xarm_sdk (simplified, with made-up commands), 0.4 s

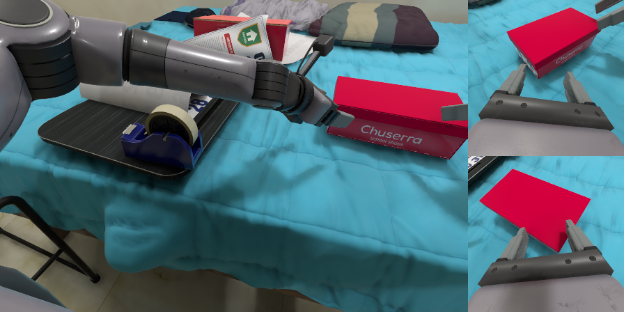R 658 -308 122, 67 43 -60, 57 -82 5, 76. L 620 -58 105, 65 -60 -47, -73 -66 -16, 76. Camera 138 22 374, 71 20 -68, 27 -96 0
right.set_servo_cartesian([658.0, -307.5, 121.6, 175.6, -52.7, 38.3])
right.set_gripper_position(687)
left.set_servo_cartesian([619.7, -57.6, 104.9, -161.0, -60.0, -64.3])
left.set_gripper_position(687)

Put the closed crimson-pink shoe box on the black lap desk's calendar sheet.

right.set_servo_cartesian([634.6, -357.4, 116.7, 164.4, -61.2, 60.4])
left.set_servo_cartesian([623.4, -56.2, 98.5, -160.9, -60.1, -63.7])
